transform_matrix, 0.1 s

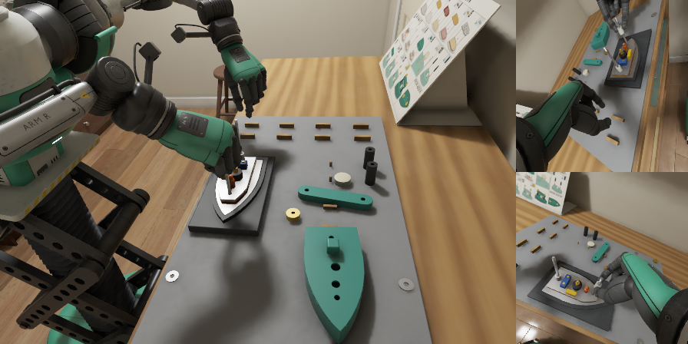R 447 -45 112, 2 35 -94, 100 2 3, 2, tips 15 34 125, 16 59 126, 7 43 69, -10 41 61, -21 40 56. L 427 199 90, 0 0 -100, -68 73 0, 13, tips 15 -28 125, 15 -66 126, 7 -44 73, -9 -40 66, -21 -39 59. Base. Camera 615 -492 442, -19 78 -60, 98 18 -9
right matrix: -0.024 1.000 0.020 0.447 0.938 0.015 0.347 -0.045 0.347 0.027 -0.938 0.112; gripper: 0.002; thumb: 0.015 0.034 0.125; index: 0.016 0.059 0.126; middle: 0.007 0.043 0.069; ring: -0.010 0.041 0.061; little: -0.021 0.040 0.056
left matrix: -0.733 -0.681 0.003 0.427 -0.681 0.733 0.003 0.199 -0.004 0.000 -1.000 0.090; gripper: 0.013; thumb: 0.015 -0.028 0.125; index: 0.015 -0.066 0.126; middle: 0.007 -0.044 0.073; ring: -0.009 -0.040 0.066; little: -0.021 -0.039 0.059
base: 0.000 0.000 0.000

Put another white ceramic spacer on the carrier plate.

right matrix: -0.023 1.000 0.021 0.448 0.937 0.015 0.348 -0.045 0.347 0.028 -0.937 0.082; gripper: 0.000; thumb: 0.016 0.039 0.123; index: 0.016 0.054 0.125
left gripper: 0.012; ring: -0.009 -0.041 0.065
